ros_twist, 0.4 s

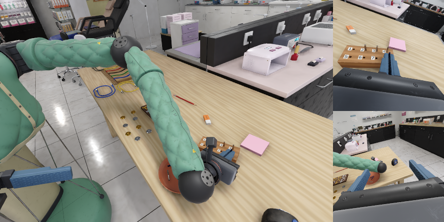R 691 -365 301, 89 40 -22, 43 -90 8, 110. L 979 -41 43, 54 77 -35, 82 -57 0, 4. Camera 865 -446 511, -16 80 -57, 99 13 -10

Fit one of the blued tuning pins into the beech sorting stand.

right_twist: {linear: {x: 0.000, y: 0.000, z: 0.000}, angular: {x: 0.00, y: 0.00, z: 0.00}}
right_gripper: {position: 0.110}
left_twist: {linear: {x: -0.001, y: 0.000, z: -0.002}, angular: {x: 0.00, y: 0.00, z: 0.00}}
left_gripper: {position: 0.019}
